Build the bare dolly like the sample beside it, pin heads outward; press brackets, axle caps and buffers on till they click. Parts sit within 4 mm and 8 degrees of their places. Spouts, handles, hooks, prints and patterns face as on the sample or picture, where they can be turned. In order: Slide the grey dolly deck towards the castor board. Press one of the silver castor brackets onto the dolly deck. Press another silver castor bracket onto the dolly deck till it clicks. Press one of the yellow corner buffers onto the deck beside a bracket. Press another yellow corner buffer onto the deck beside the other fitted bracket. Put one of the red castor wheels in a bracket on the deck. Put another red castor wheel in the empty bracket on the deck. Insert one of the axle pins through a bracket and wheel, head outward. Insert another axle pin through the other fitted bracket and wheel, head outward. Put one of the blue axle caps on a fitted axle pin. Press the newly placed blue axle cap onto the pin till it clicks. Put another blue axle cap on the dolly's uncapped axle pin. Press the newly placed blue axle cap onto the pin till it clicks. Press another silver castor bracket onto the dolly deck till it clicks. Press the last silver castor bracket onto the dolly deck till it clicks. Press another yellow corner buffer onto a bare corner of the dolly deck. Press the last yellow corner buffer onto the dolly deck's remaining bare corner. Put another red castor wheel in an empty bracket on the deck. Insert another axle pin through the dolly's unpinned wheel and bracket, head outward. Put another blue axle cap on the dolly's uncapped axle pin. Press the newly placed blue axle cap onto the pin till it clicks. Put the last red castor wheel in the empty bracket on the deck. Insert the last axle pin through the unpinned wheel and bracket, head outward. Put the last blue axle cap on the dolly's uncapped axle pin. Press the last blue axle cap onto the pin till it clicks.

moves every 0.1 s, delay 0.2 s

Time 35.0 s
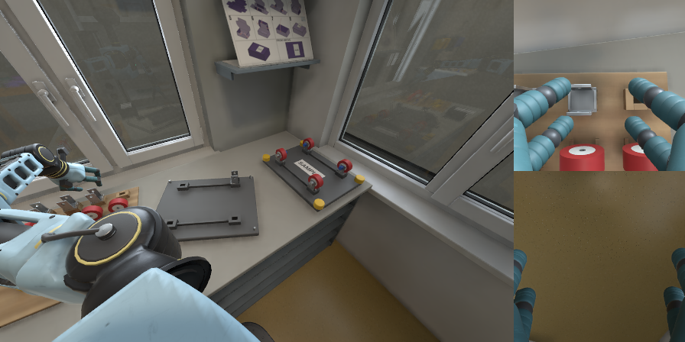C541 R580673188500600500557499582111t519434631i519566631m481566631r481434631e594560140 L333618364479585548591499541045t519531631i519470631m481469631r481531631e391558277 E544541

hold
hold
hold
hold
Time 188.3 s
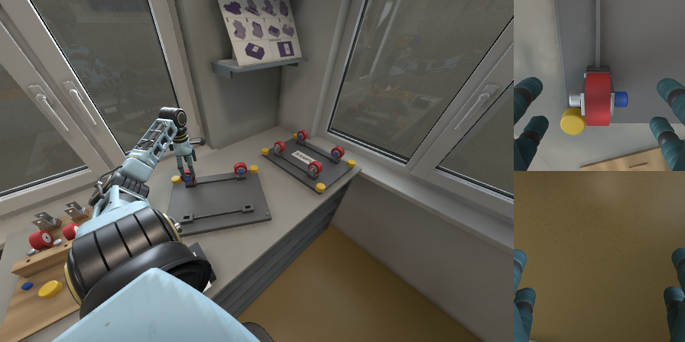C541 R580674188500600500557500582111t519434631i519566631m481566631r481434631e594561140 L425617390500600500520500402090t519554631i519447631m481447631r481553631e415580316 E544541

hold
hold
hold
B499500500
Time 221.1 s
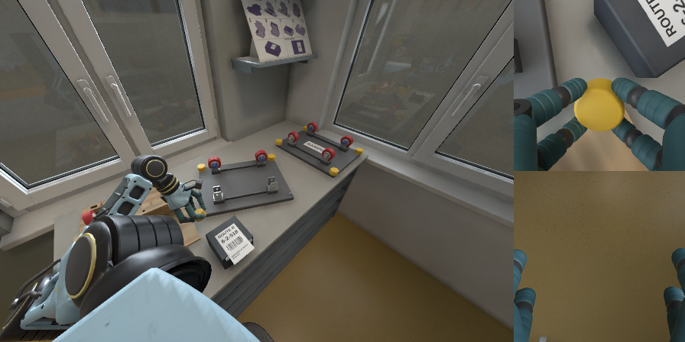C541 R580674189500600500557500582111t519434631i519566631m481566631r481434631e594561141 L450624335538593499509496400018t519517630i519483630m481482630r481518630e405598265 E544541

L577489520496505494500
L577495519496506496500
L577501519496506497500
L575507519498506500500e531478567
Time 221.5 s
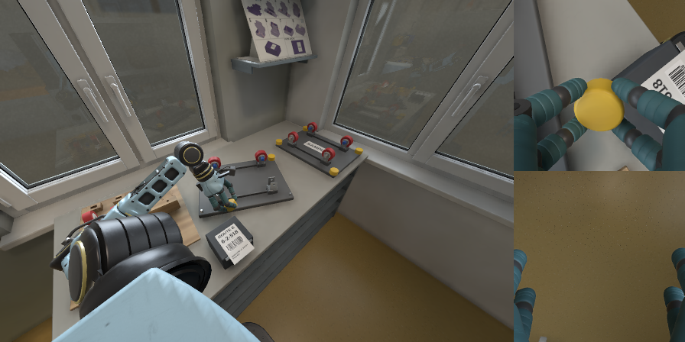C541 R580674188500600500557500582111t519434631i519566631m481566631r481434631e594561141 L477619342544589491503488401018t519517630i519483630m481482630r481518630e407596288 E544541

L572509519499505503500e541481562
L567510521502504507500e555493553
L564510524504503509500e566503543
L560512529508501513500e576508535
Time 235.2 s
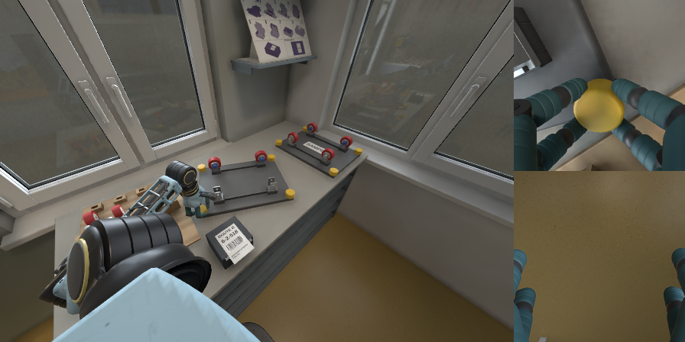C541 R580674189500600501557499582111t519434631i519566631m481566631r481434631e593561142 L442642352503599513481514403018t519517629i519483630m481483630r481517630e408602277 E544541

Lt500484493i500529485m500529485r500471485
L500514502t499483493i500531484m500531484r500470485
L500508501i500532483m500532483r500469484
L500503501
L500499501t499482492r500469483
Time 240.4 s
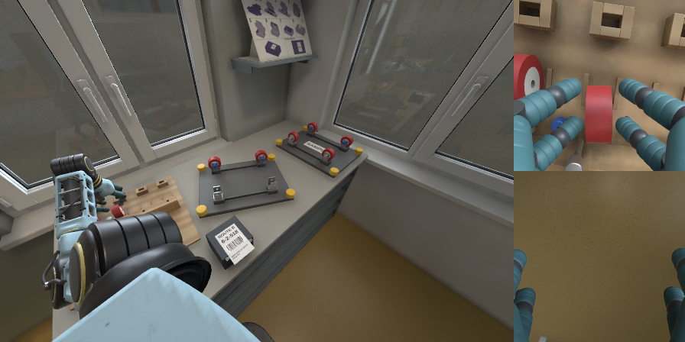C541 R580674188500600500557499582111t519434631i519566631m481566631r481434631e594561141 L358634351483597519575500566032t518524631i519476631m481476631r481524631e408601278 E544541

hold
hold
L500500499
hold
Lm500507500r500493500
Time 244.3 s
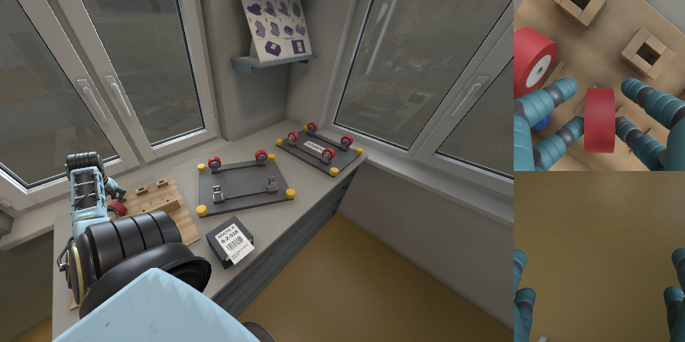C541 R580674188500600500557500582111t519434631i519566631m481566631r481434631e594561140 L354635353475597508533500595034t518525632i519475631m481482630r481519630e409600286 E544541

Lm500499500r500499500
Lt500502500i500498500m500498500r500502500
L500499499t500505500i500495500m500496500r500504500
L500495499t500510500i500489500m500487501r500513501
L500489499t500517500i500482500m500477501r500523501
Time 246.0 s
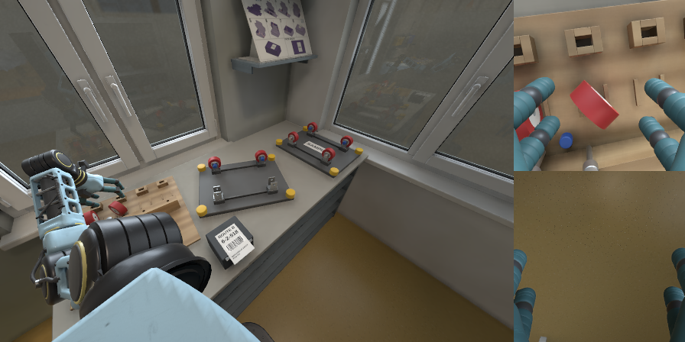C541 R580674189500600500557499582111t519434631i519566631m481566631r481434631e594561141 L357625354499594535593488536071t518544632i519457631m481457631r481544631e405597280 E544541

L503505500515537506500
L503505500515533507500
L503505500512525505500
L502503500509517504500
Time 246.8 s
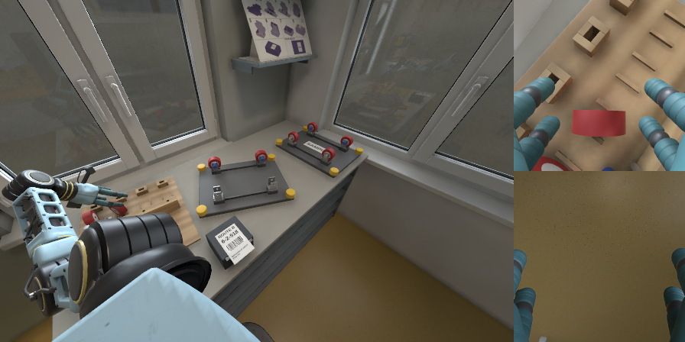C541 R580674189500600500557499582111t519434631i519566631m481566631r481434631e594561141 L359627354519582554595499468071t518544632i519457631m481457631r481544631e405598276 E544541

hold
L500506500
L500513500500500501500
L501522500
L501526499
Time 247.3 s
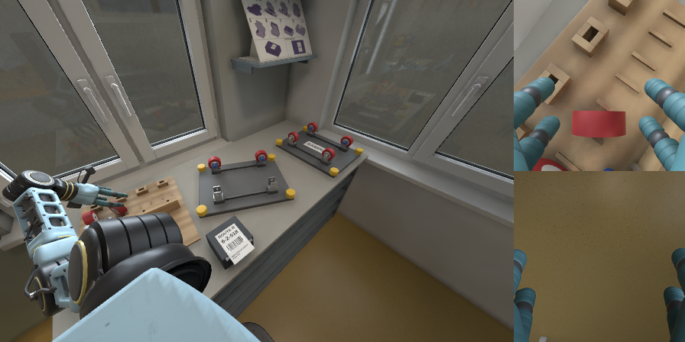C541 R580674189500600500557499582111t519434631i519566631m481566631r481434631e594561141 L359629355519582554594499467071t518544632i519457631m481457631r481544631e406599276 E544541

L501522499
L500515500
L500507500
hold
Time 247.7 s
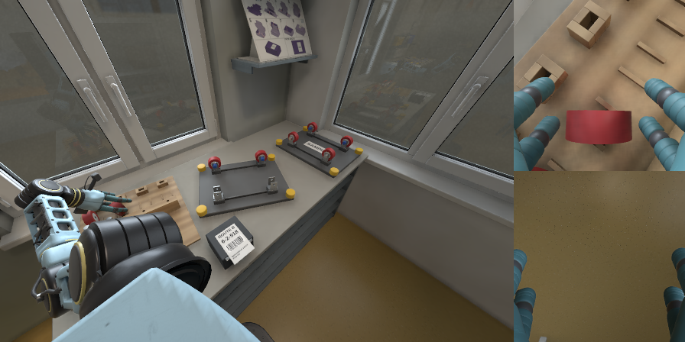C541 R580674189500600500557499582111t519434631i519566631m481566631r481434631e594561141 L360636354519582554594500467071t518544632i519457631m481457631r481544631e407600276 E544541

hold
hold
Lm500511500r500489500
Lm500507501r500492501
Lm500511500r500489500
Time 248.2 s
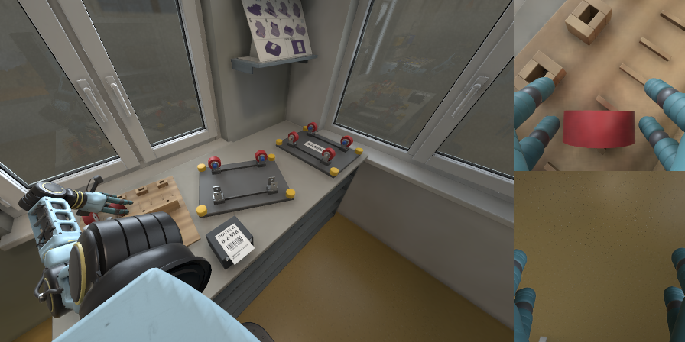C541 R580674189500600500557499582111t519434631i519566631m481566631r481434631e594561141 L360638354519582554594500467071t518544632i519457631m481457631r481543631e408601276 E544541

Lm500511499r500489499
Lm500511499r500489499
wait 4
L501495500
L504489500499500500500
L514480502497499501500
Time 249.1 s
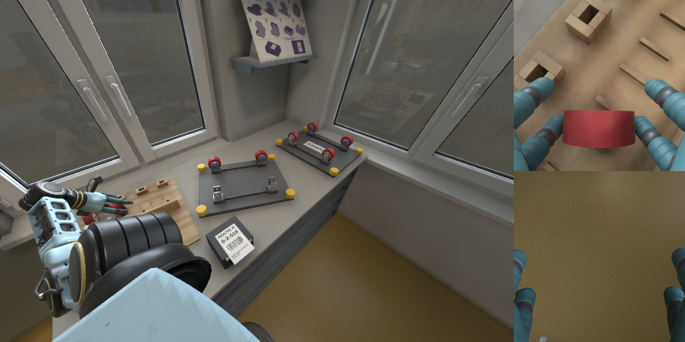C541 R580674189500600500557499582111t519434631i519566631m481566631r481434631e594561141 L360638354519582554594500467071t518544632i519457631m481463632r481536632e408601276 E544541

L526475505495498501500
L544473508492496502500
L558475511491495502500
L568478512490493503500
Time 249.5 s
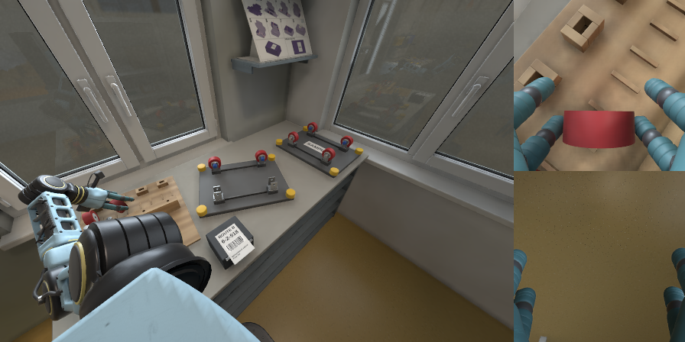C541 R580674188501600500557499582111t519434631i519566631m481566631r481434631e594561141 L365632355517584551595500469071t518544632i519457631m481463632r481536632e409602274 E544541

L574481513491493502500
L576483514492492501500
L577485514494492500500e510507511
L577486514495492500500e508505514
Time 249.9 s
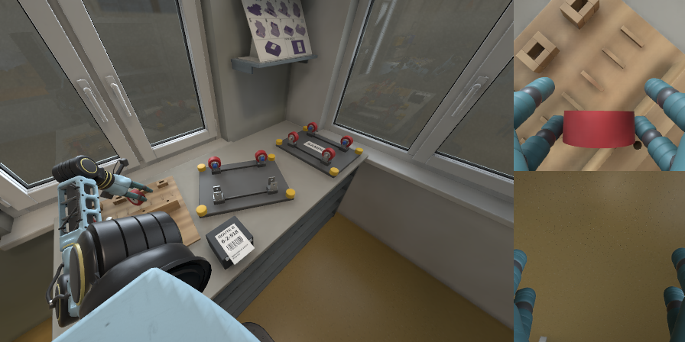C541 R580674188500600500557500582111t519434631i519566631m481566631r481434631e594561141 L389624360509590542597501477071t518544632i519457631m481463632r481536632e413607274 E544541

L577487514497492500500e500498515
L578487514498492499500e494492519
L578488513498492499500e491487525
L578489513499493499500e498489533
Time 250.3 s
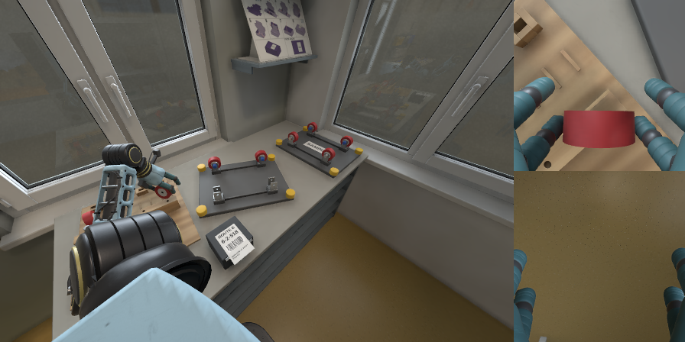C541 R580674188500600500557500582111t519434631i519566631m481566631r481434631e594561141 L412620364504593538599501486071t518544632i519457631m481463632r481536632e415607277 E544541

L577490513500493499500e510495540
L578490513501492499500
L578490513501492499500
L579491513502492499500
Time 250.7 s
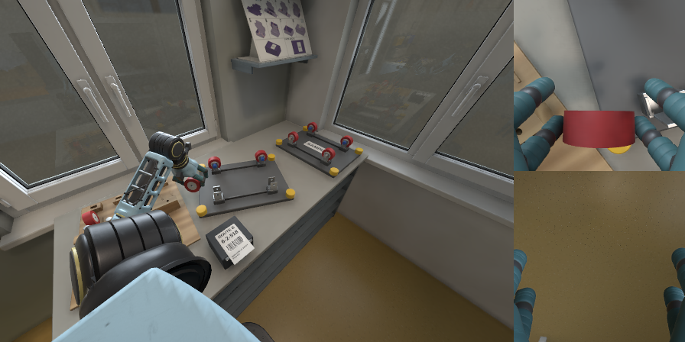C541 R580674188500600500557500582111t519434631i519566631m481566631r481434631e594561141 L439617369500593536600501496071t518544632i519457631m481463632r481536632e414604288 E544541

L578492513504492499500
L578494513505492499500
L577495513506492499500
L576496513508492499500
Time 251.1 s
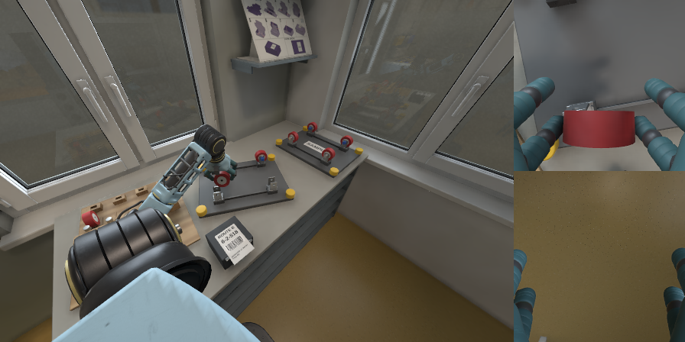C541 R580674188500600500557500582111t519434631i519566631m481566631r481434631e594561140 L467614374496592538600501506071t518544632i519457631m481463632r481536632e422601306 E544541

L575497513510492500500
L571499511511493500500
L564501509511494501500
L549502507510496501500
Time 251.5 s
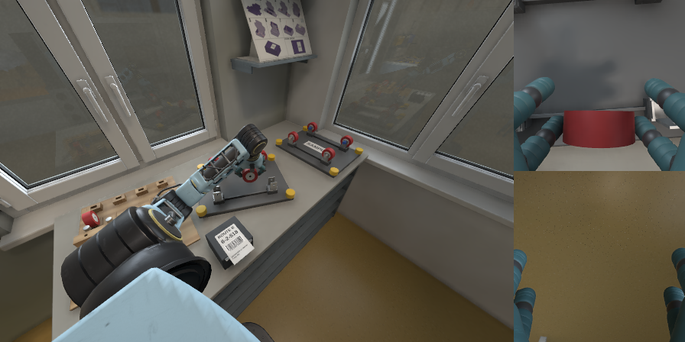C541 R580674188500600500557500582111t519434631i519566631m481566631r481434631e593561140 L493613379491589545599501517071t518544632i519457631m481463632r481536632e440599319 E544541

L534502505507497501500
L518501503505499500500
hold
hold
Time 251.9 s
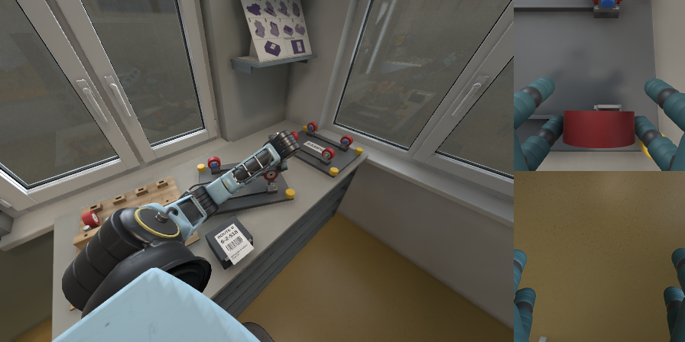C541 R580674188500600500557500582111t519434631i519566631m481566631r481434631e593561140 L512614382486583554597501524071t518544632i519457631m481463632r481536632e456599322 E544541

hold
hold
hold
L499500499
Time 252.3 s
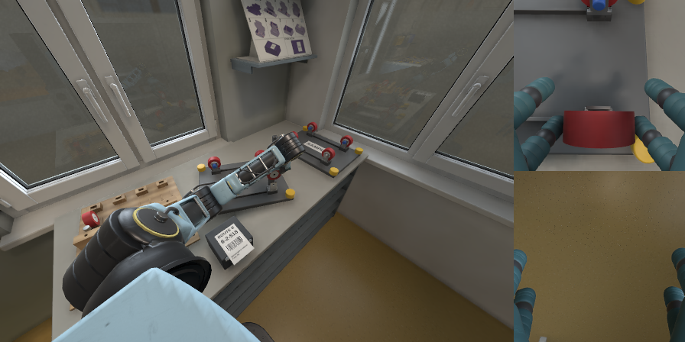C541 R580674188500600500557500582111t519434631i519566631m481566631r481434631e593561140 L514614382486582556597500524071t518544632i519457631m481463632r481536632e458600322 E544541

L498500499
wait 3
L499501500
L499504500499500500500
L499510500e497500500
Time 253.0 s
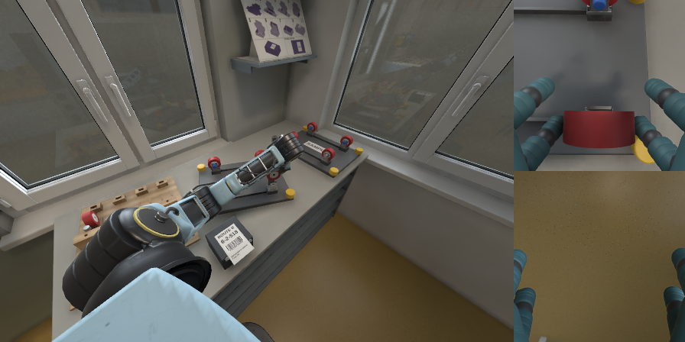C541 R580674188500600500557500582111t519434631i519566631m481566631r481434631e593561140 L514614382486582556597500524071t518544632i519457631m481463632r481536632e457600322 E544541

L499515500
L499520500
L499522499
L499521499
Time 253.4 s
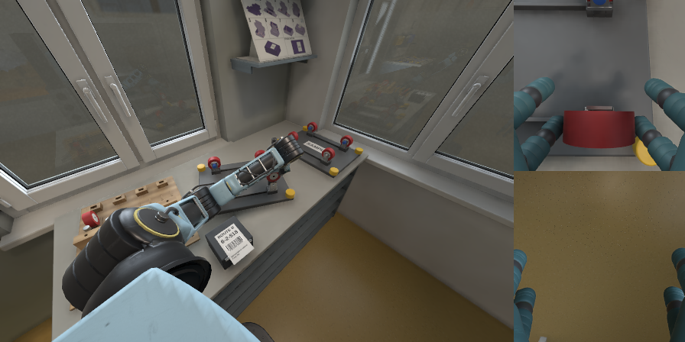C541 R580674188500600500557500582111t519434631i519566631m481566631r481434631e593561140 L514618382486582555597500524071t518544632i519457631m481463632r481536632e457600322 E544541

L499518499
L499513499
L500508499
Le502504496
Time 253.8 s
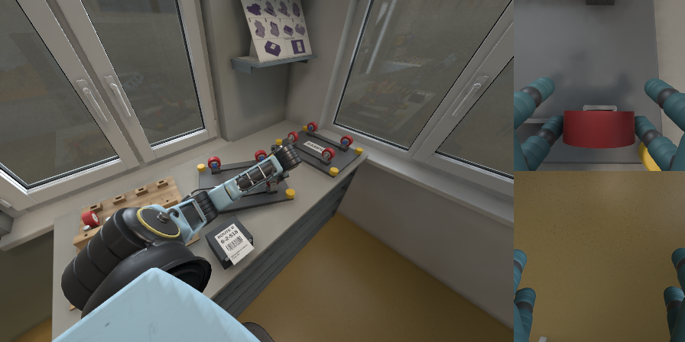C541 R580674188500600500557500582111t519434631i519566631m481566631r481434631e593561140 L514625382486582555597500524071t518544632i519457631m481463632r481536632e455602320 E544541

hold
hold
hold
L499500500m500508499r500492499
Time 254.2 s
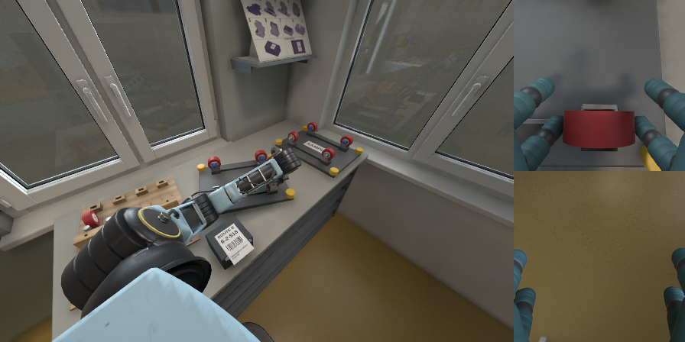C541 R580674188500600500557500582111t519434631i519566631m481566631r481434631e593561140 L514628382486582555597500524071t518544632i519457631m481463632r481536632e456604319 E544541

Lm500503500r500497500
Lt500501500i500499500m500499500r500501500
L499498499t500504500i500496500m500497500r500503500
L499494499t500501500i500498500m500497500r500503500
L498488499
L493479498501499500500m500493500r500506500
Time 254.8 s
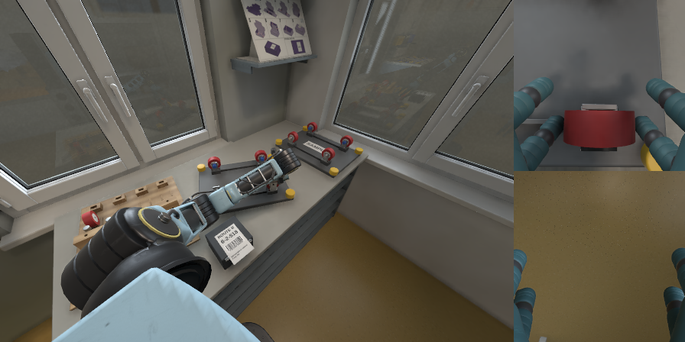C541 R580674188500600500557500582111t519434631i519566631m481566631r481434631e593561140 L514628382486582555597500524075t518546632i519455631m481461632r481539632e456604319 E544541

L485472496r500506500
L469470492502499500500t500501500
L454474489503499501500e460495498
L439483487504498502500m500499499r500501499
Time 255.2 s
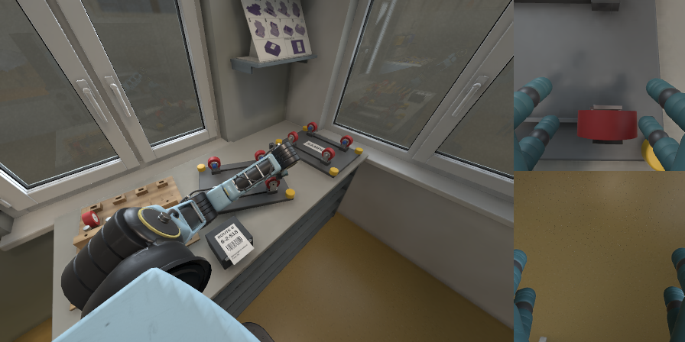C541 R580674188500600500557500582111t519434631i519566631m481566631r481434631e593561140 L511620381486582556597500524075t518545632i519454631m481456632r481544632e455603319 E544541

L430491488505498502500r500501499
L425496491506498502500
L423499495506498502500
L423500499506497503500
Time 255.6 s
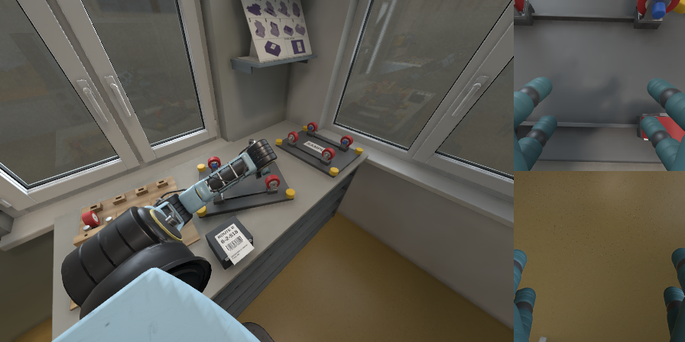C541 R580674188500600500557500582111t519434631i519566631m481566631r481434631e593561140 L490614378485578560597499526075t518546632i519454631m481454631r481546631e437601316 E544541

L422501502505497503500
L421500504505497503500
L419500503505498503500e470501443
L419501500505498503500e476501442
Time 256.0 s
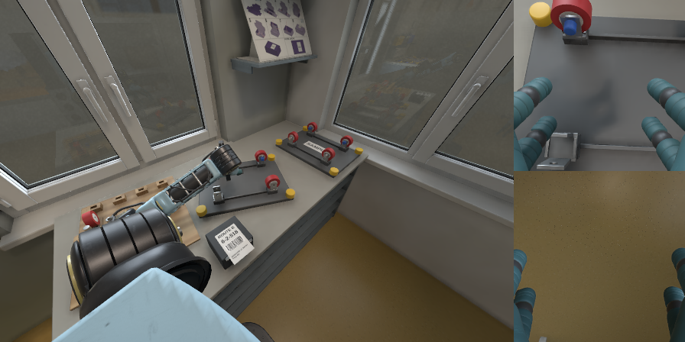C541 R580674188500600500557500582111t519434631i519566631m481566631r481434631e593561141 L463614378482574565596499528075t518546632i519454631m481454631r481546631e417599302 E544541

L419501495505498503500e482500441
L420501489505497503500e488499440
L422501482505497502500e492497439
L424502475505498502500e497495438
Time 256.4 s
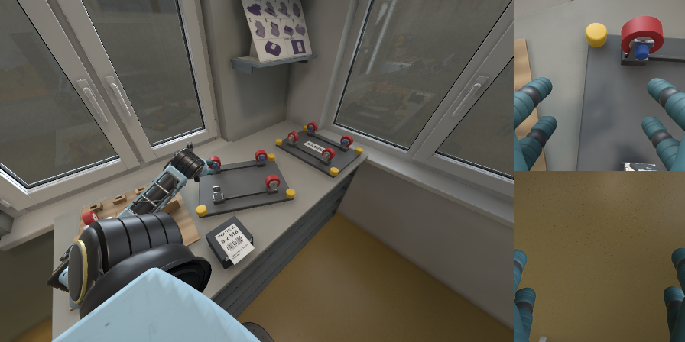C541 R580674188500600500557500582111t519434631i519566631m481566631r481434631e594561141 L435615378480570568596499529075t518546632i519454631m481454631r481546631e408600282 E544541

L427502469505498502500e509503439
L431502462505498502500e520507441
L435503457505498502500e527508444
L438504453505498502500e532508449
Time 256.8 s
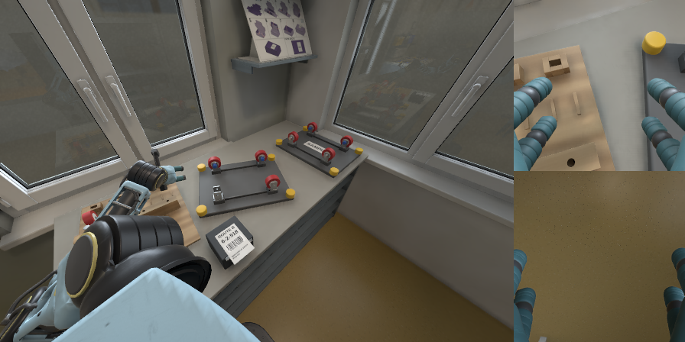C541 R580674189500600500557499582111t519434631i519566631m481566631r481434631e594561141 L409615369478566572595499531076t518546632i519454631m481454631r481546631e407599260 E544541

L440505451505498502500e530502454
L441506451505497502500e530503462
L441507452505497502500e524498469
L440509456506497502500e519499478
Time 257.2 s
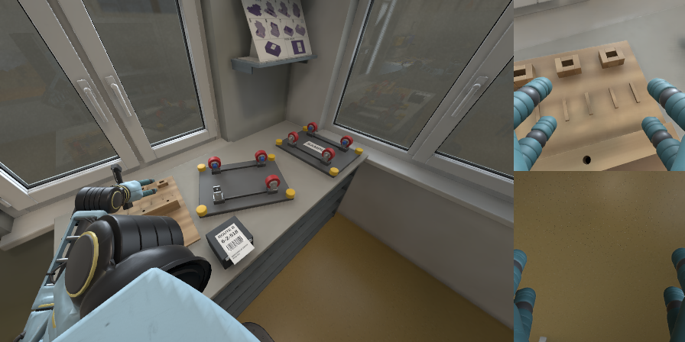C541 R580674189500600500557499582111t519434631i519566631m481566631r481434631e594561141 L387616353475561575595498532076t518546632i519454631m481454631r481546631e417602241 E544541

L439510460506498502500e512500488
L440512466506498502500e504501497
L444513472505498502500
L456512481504498502500
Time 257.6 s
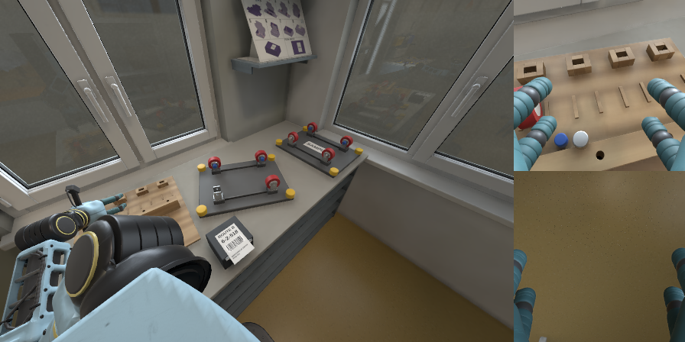C541 R580674189500600500557499582111t519434631i519566631m481566631r481434631e594561141 L365619337472555579594498534076t518546632i519454631m481454631r481546631e424601233 E544541

L469509488
L484505495
hold
hold
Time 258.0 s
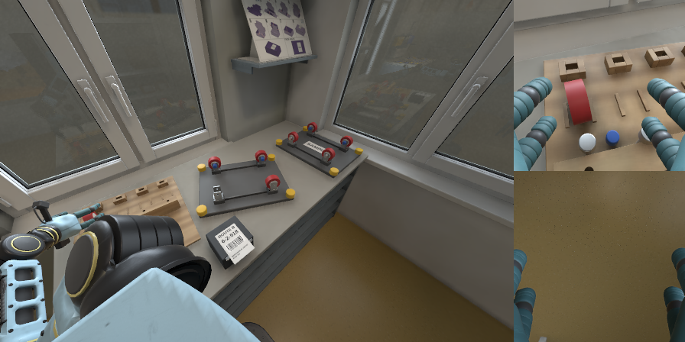C541 R580674189500600500557499582111t519434631i519566631m481566631r481434631e594561141 L351623330470551581593497536076t518546632i519454631m481454631r481546631e423601234 E544541

hold
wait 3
L501501501
hold
hold
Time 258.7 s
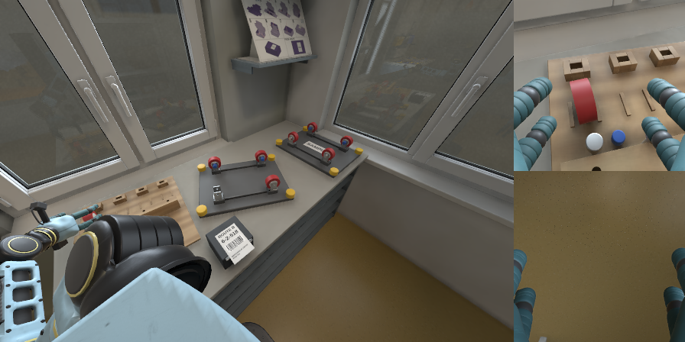C541 R580674189500600500557499582111t519434631i519566631m481566631r481434631e594561141 L350623330470551581593498536076t518546632i519454631m481454631r481546631e422601234 E544541

L501500501
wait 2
L500500500t500495499i500505499m500507500r500494500
L500501499t500489499i500511499m500513500r500488500
L499501498t500489500i500512500m500513500r500488500
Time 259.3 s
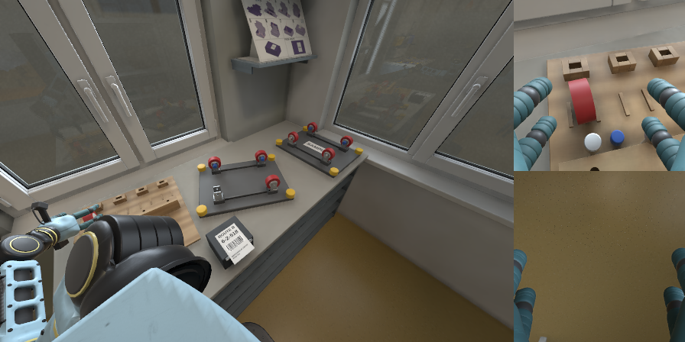C541 R580674189500600500557499582111t519434631i519566631m481566631r481434631e594561141 L350623330470551581593498536075t518546632i519455631m481454631r481546631e422601234 E544541

L499501497t500488500i500513500m500512500r500488500
L499501497499500501500t500488500i500512500m500512500r500488500
L499501497t500488500i500512500m500511500r500488500
L500503497t500497499i500505499m500505499r500495499
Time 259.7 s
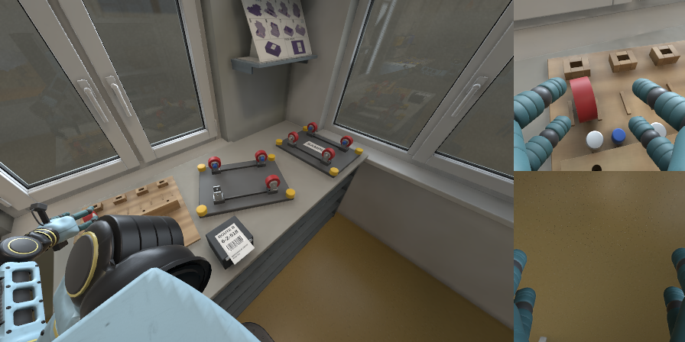C541 R580674189500600500557499582111t519434631i519566631m481566631r481434631e594561141 L350624329470551581593498536044t518530631i519470631m481470631r481531631e422601234 E544541

L500506497499500500500t500491497i500515496m500515496r500485496
L500512498t500497499i500504499m500504499r500496499
L500516499t500491498i500512497m500512497r500487497
L500515500t500500501i500501501m500501501r500499501
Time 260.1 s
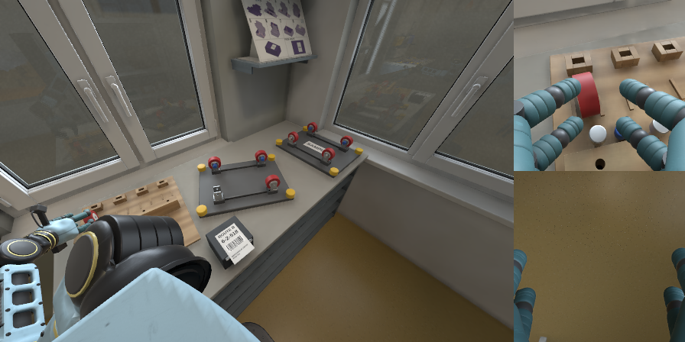C541 R580674189500600500557499582111t519434631i519566631m481566631r481434631e594561141 L350625328469551580593499536025t518521629i519481629m481481629r481520629e423601233 E544541

L500511500t500495499i500509498m500509498r500490498
Lt500504502i500493502m500493502r500507502
Li500493502m500491502r500508502
Lm500490503r500509503
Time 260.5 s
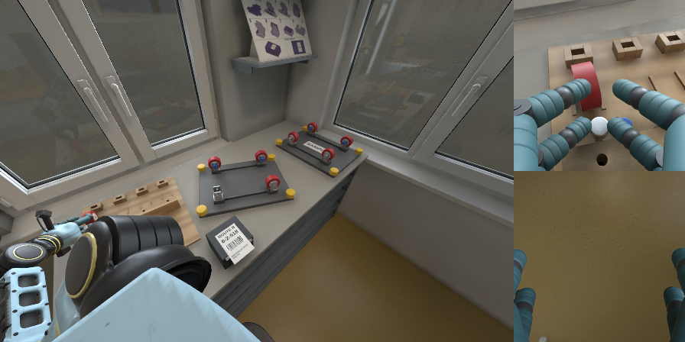C541 R580674189500600500557499582111t519434631i519566631m481566631r481434631e594561141 L349629328469551580593499536014t518517629i519487628m481486629r481514629e424603234 E544541

Lm500495501r500504501
L500500501m500499500
Lm500507500r500493500
Lm500511497r500489497
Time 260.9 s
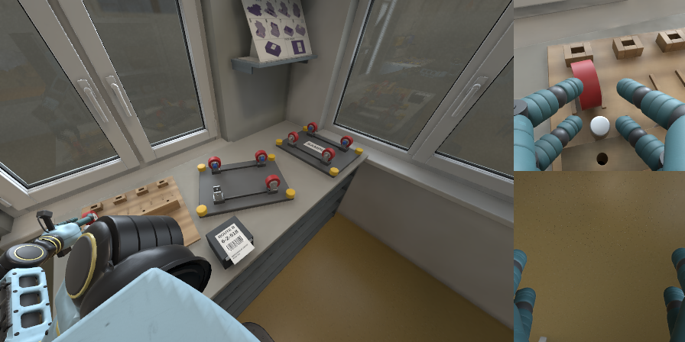C541 R580674189500600500557499582111t519434631i519566631m481566631r481434631e594561141 L349630328470552580593499536026t518521631i519479631m481477631r481522631e424603234 E544541

Lm500511497r500489497
Lm500511496r500489496
Lm500510496r500489496
Lm500510496
